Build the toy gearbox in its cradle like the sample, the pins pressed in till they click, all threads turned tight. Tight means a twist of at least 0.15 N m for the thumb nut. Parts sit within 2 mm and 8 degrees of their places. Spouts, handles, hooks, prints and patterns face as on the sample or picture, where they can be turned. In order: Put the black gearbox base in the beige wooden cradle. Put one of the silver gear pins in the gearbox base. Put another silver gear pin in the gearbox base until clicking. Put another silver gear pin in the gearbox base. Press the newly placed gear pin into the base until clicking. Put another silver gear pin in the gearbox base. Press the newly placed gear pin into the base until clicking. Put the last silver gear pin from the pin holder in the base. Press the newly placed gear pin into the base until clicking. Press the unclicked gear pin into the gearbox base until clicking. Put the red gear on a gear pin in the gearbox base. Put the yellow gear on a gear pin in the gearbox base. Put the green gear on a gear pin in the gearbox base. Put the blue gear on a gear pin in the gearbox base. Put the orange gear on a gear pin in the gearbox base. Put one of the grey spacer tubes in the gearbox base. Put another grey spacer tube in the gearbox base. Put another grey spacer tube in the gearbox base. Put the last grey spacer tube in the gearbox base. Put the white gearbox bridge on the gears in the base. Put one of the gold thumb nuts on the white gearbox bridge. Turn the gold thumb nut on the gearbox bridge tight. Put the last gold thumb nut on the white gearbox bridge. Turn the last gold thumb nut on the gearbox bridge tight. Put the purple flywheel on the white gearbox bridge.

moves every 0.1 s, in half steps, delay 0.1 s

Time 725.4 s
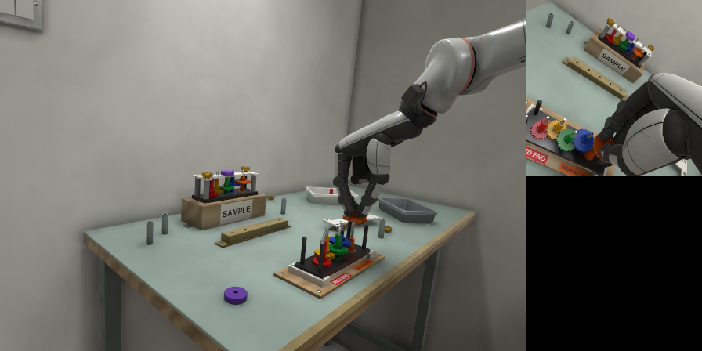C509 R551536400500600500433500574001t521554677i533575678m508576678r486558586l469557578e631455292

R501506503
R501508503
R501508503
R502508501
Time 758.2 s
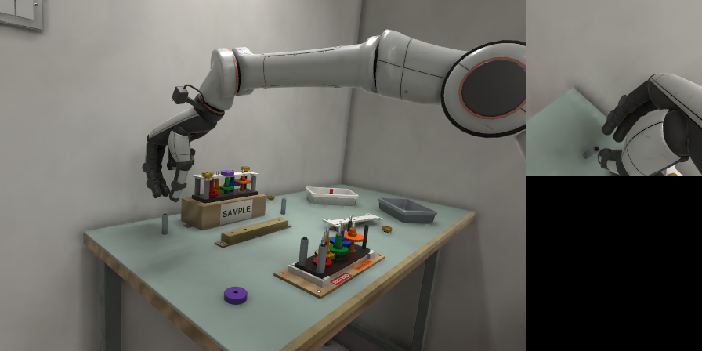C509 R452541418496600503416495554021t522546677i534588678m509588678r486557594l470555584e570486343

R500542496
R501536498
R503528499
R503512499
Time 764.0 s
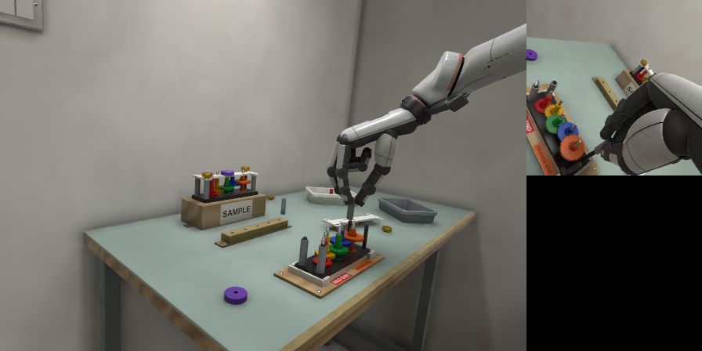C509 R553534410493600504403492522003t521555677i534579678m509580678r486558587l470557578e623455308

R501512498
R501510498
R501510498
R503508499
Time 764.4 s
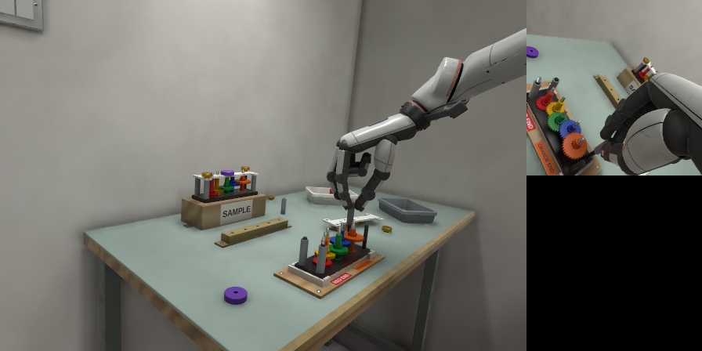C509 R553537410493600504403492522003t521555677i534579678m509580678r486558587l470557578e623455308

R503510499
R501510498
R501510498
R501510498
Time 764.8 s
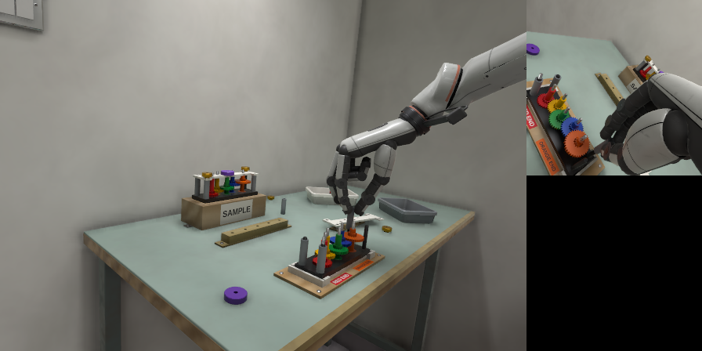C509 R553539410493600504403492522003t521555677i534579678m509580678r486558587l470557578e623455309

R503510499
R502510501
R502508501
R501510498
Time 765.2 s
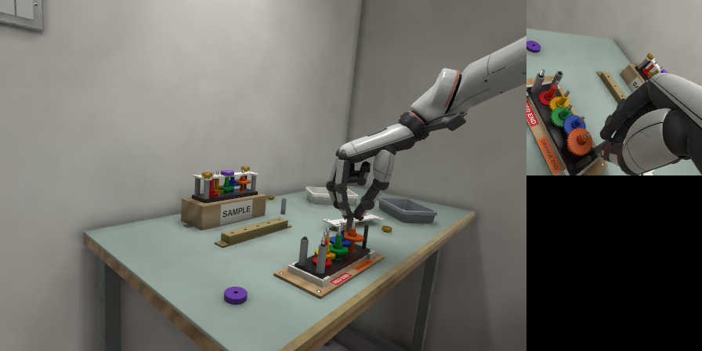C509 R553541410493600504403492522003t521555677i534579678m509580678r486558587l470557578e623455309

R501510498
R501510498
R501510498
R501510498
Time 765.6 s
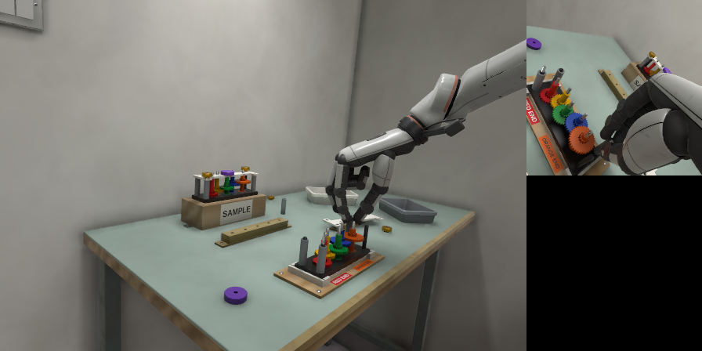C509 R553544410493600504403492522003t521555677i534579678m509580678r486558587l470557578e623455310

R503510499
R503510499
R501510498
hold
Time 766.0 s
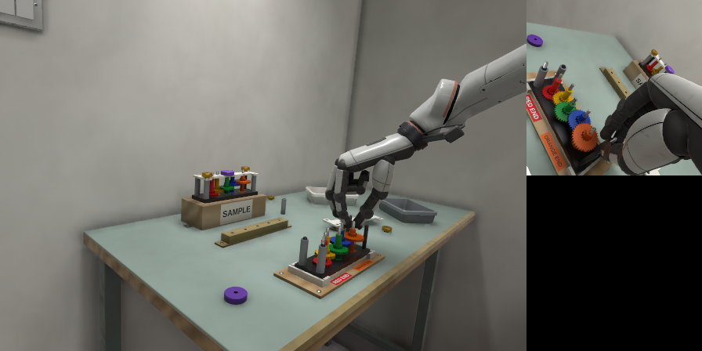C509 R553546410493600504403492522003t521555677i534579678m509580678r486558587l470557578e622455310

hold
hold
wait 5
Rt500502499i500499499m500498499
Rt500501500i500499500m500499500
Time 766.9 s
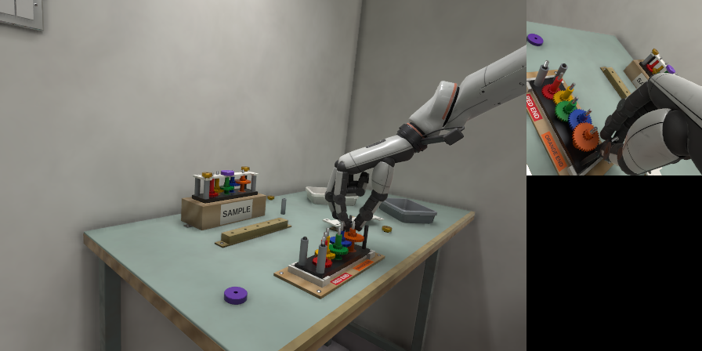C509 R553547409493600504403492522003t521555677i534578678m509580678r486558587l470557578e622455311

R502498501t500499500i500501500m500501500
Rt500499500i500502500m500502500
Rt500498500i500503500m500503500
Rt500497500i500503500m500503500
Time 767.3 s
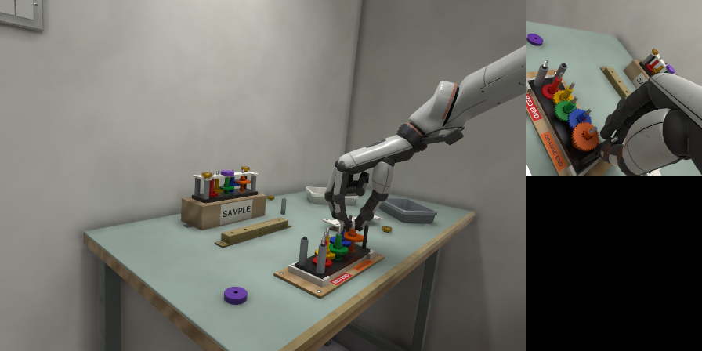C509 R553547410493600504403492522006t521553677i534580678m509581678r486558587l470557578e622455311

R501498498t500492500i500507500m500507500r500500502l500499502
Rm500505500r500500503l500498503
Ri500504500l501498504
Rr500500503l501500502
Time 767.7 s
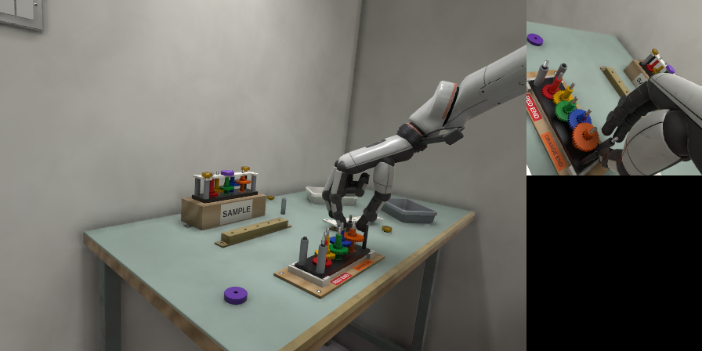C509 R553547410493600504403492522020t521546677i534587678m509588678r486557589l469556581e622455311

R501492498r500500503l501500503
R501476498r500500503
R502458501l500500502
R501444503
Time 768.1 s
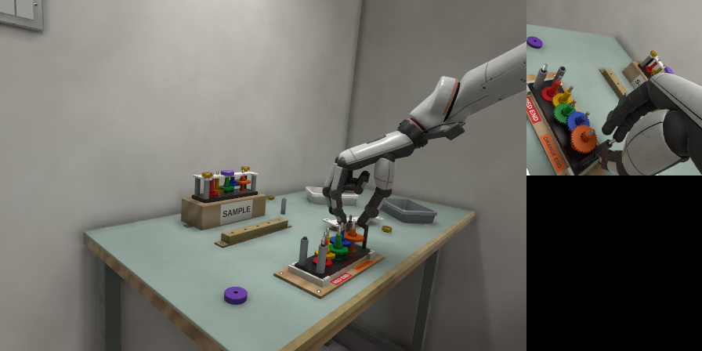C509 R553544409493600504403492522021t521545677i534587678m509588678r486557593l470555584e623455310

R498448508500502500500
R489466522500508500500r500500501
R481486544500512500500
R471500568498518499500
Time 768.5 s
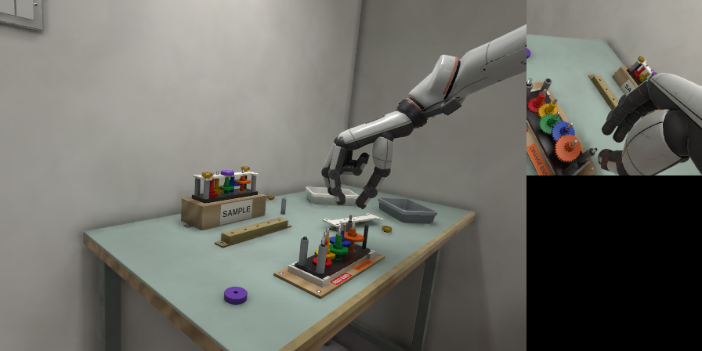C509 R551535413493600504404492526021t521545677i534587678m509588678r486557594l470555585e623455309

R463506584498522499500
R458508591500524500500
R458508595502526501500
R457506597502528501500
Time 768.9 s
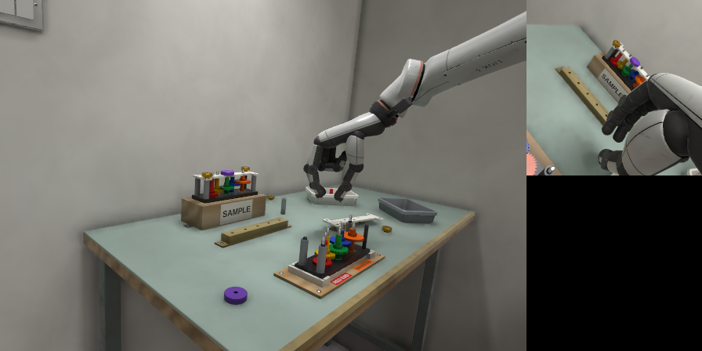C509 R542536432495600503409494542021t521545677i534587678m509588678r486557594l470555585e617457323

R458506595502526501500
R459506593502526501500
R457508592502526501500
R457506592504526500500
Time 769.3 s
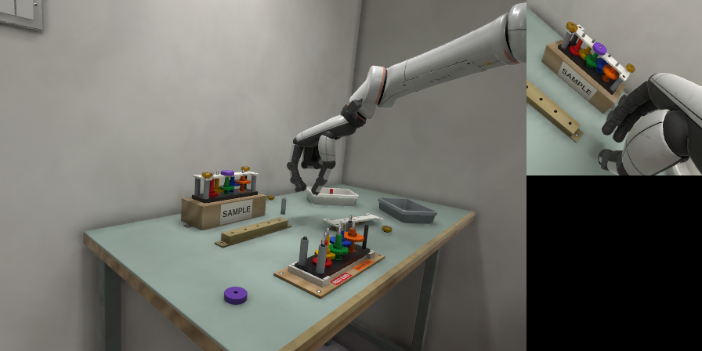C509 R533538452496600502419496559021t521545677i534587678m509588678r486557594l470555585e609464340

R462504586504524500500
R467504573504520502500
R475504557504516502500
R485502539504512502500
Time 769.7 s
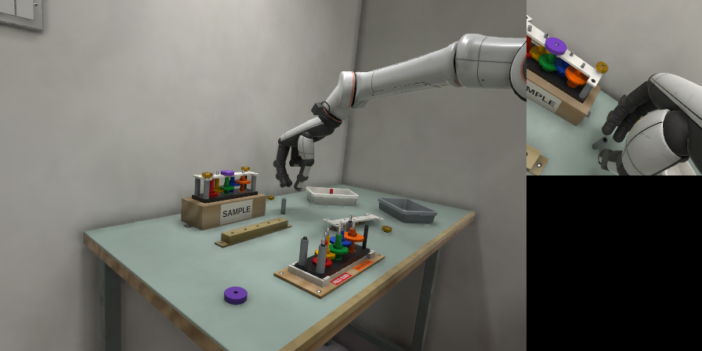C509 R525540468497600502429496570021t521545677i534587678m509588678r486557594l470555585e601475354

R493498523
R497498510
R499498502502502501500
hold
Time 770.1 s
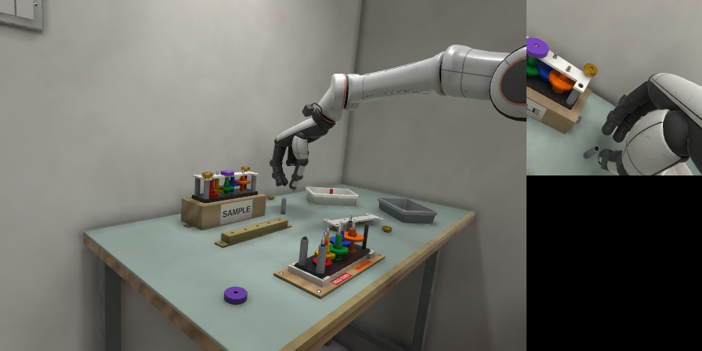C509 R522540474496600504433495574021t521545677i534587678m509588678r486557594l470555585e598480358

hold
R501512498
R499528497
R498542499
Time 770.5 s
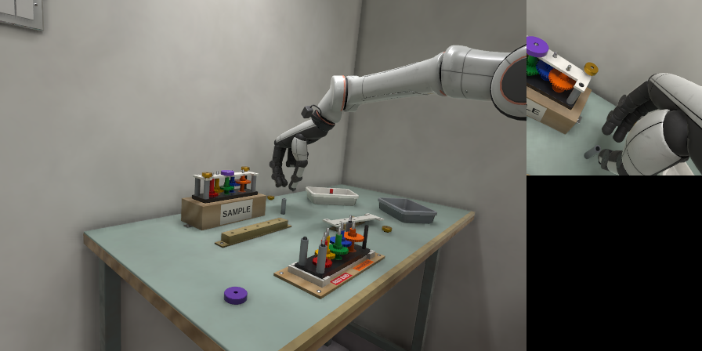C509 R522542474496600504434495575021t521545677i534587678m509588678r486557594l470555585e598480358

R498542499
R501536498
R502526496
R502512496
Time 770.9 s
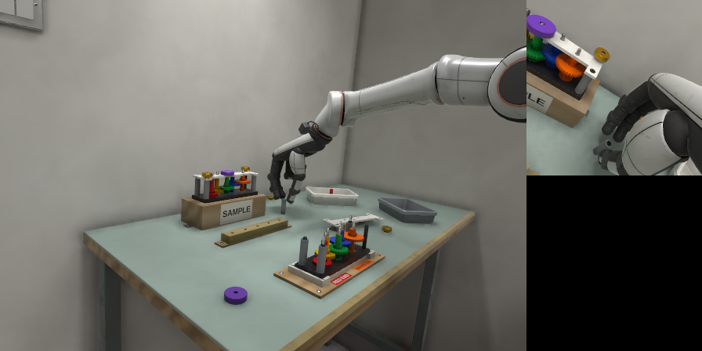C509 R521551474496600504433495574021t521545677i534587678m509588678r486557594l470555585e597480359

hold
R503498499
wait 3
Rt500506500i500495500m500495500
hold
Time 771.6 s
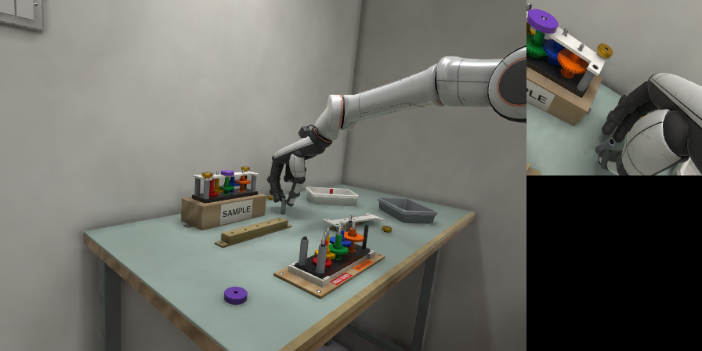C509 R521553474496600504433495574021t521545677i534587678m509588678r486557594l470555585e597480359

Rt500506500i500495500m500494500
Rt500505500i500495500m500494500
Rt500505500i500495500m500494500
Rt500505500i500494500m500494500
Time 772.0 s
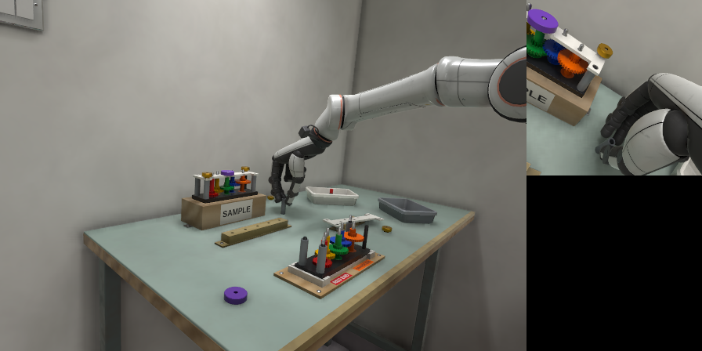C509 R521553474496600504433495574009t521551677i534582678m509582678r486557594l470555585e597480359

Rt500500499i500494500m500499500
Rt500504498i499499499m499498498r500500499
Rt501507498i499500499m499497498r500500497l500501497
Rr500500496l501500496
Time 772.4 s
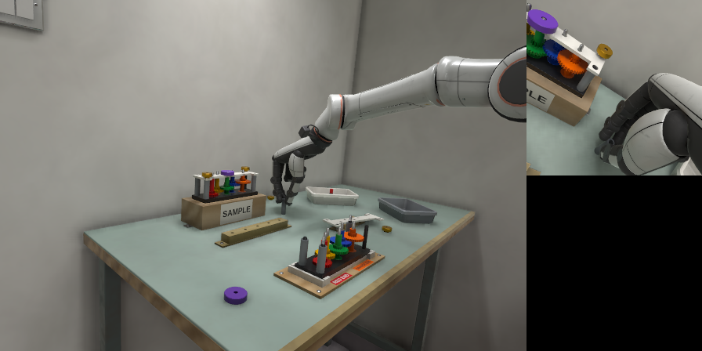C509 R521553474496600504433495574004t521552677i534576679m509578678r486557594l470555585e597480359

R501488498t501505499i500499499r500500496l501501496
R502470496t500504499i499497499r500500496l501501497
R508456488500502500500
R514452476500508500500r499501497l500500498
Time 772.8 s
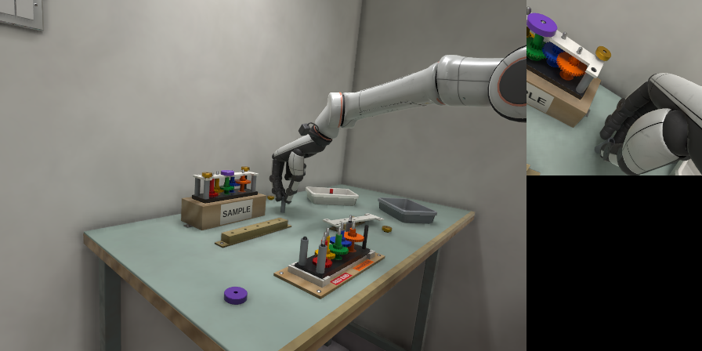C509 R521550474496600504433495574003t522554677i534579678m509578678r486557589l470557580e597480358

R525456454500514500500
R534464430500520500500
R543472416501524498500
R547474409499528497500
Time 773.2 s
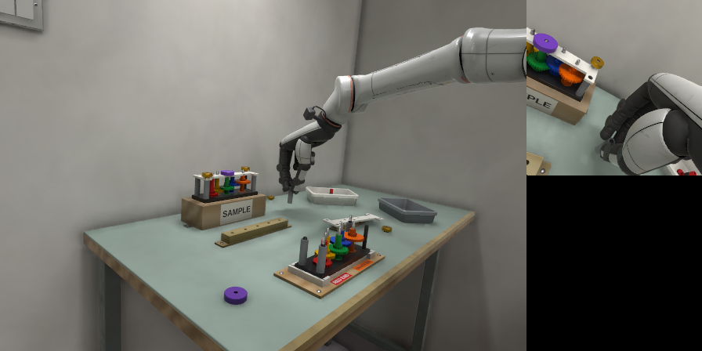C509 R526541465496600504441494581003t521554677i533578678m509578678r486558586l470557578e602470347

R547474409499528497500
R548474407499528497500
R549474408497528496500
R549474408496528498500
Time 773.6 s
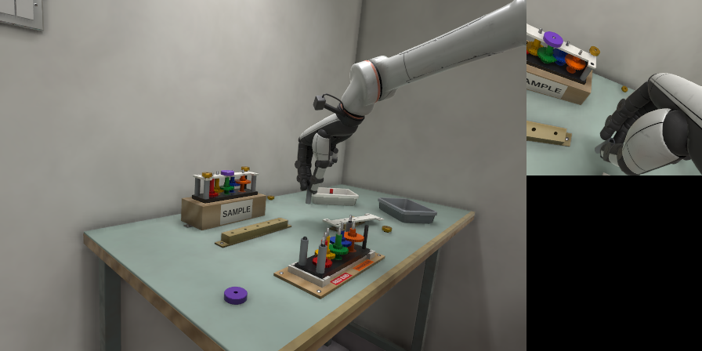C509 R536536446497600506460493591003t521554677i533578678m509578678r486558586l470557578e611459326

R548474407496528498500
R547474409497528496500
R547474409497528496500
R546476411497528496500t499505498i500498499
